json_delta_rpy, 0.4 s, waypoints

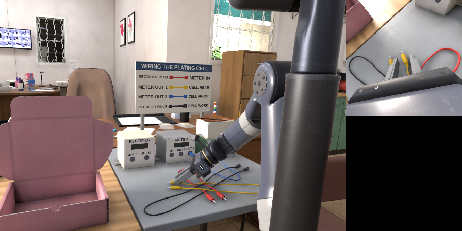R 497 50 19, 37 65 -67, 86 -52 -3, 32. Base. Camera -258 402 396, 90 -39 -18, -39 -92 3

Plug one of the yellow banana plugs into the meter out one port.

{"arm": {"position": {"x": 0.4, "y": 0.4, "z": -1.9}, "rotation": {"roll": -0.2, "pitch": -0.2, "yaw": 0.0}}, "base": {"forward": 0.2, "left": 0.0, "turn_left": 0.0}}
